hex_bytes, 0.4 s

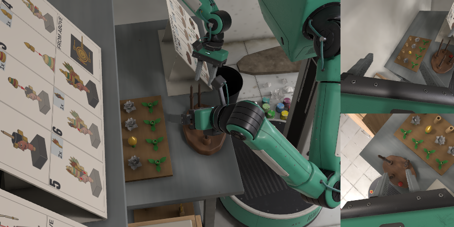R 63 1170 1050, -22 90 -38, -85 1 53, 40. L 0 945 725, -64 55 53, 77 43 47, 110. Camera 1467, -4 79 61, 100 5 0

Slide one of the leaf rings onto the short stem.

ABDAF89747A57C4898A26800800800800800800000
